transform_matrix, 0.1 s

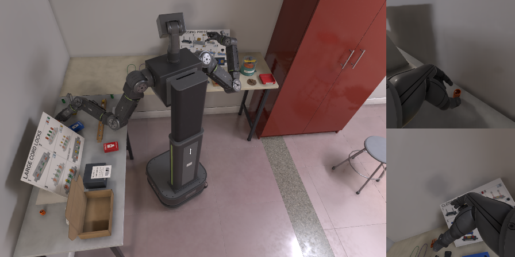R 347 -460 366, 66 68 -32, 72 -70 1, 81, tips 13 -10 103, 18 89 104, 3 90 105, -11 90 102, -24 88 86. L 448 631 54, 63 35 -69, 49 -87 0, 19, tips 13 -17 104, 13 -61 105, 5 -37 63, -8 -34 55, -18 -33 50. Base. Camera -923 597 1309, 50 -40 -77, -56 -82 6
right matrix: 0.220 0.715 0.664 0.347 0.235 -0.699 0.675 -0.460 0.947 0.007 -0.322 0.366; gripper: 0.081; thumb: 0.013 -0.010 0.103; index: 0.018 0.089 0.104; middle: 0.003 0.090 0.105; ring: -0.011 0.090 0.102; little: -0.024 0.088 0.086
left matrix: 0.603 0.491 0.629 0.448 0.340 -0.871 0.354 0.631 0.722 0.001 -0.692 0.054; gripper: 0.019; thumb: 0.013 -0.017 0.104; index: 0.013 -0.061 0.105; middle: 0.005 -0.037 0.063; ring: -0.008 -0.034 0.055; little: -0.018 -0.033 0.050
base: 0.000 0.000 0.000

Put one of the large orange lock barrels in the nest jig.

right matrix: 0.219 0.715 0.664 0.347 0.235 -0.699 0.675 -0.460 0.947 0.008 -0.321 0.366
left matrix: 0.592 0.518 0.617 0.451 0.359 -0.855 0.373 0.637 0.721 0.001 -0.692 0.044; middle: 0.005 -0.036 0.062; ring: -0.008 -0.034 0.056
base: 0.000 0.000 -0.001
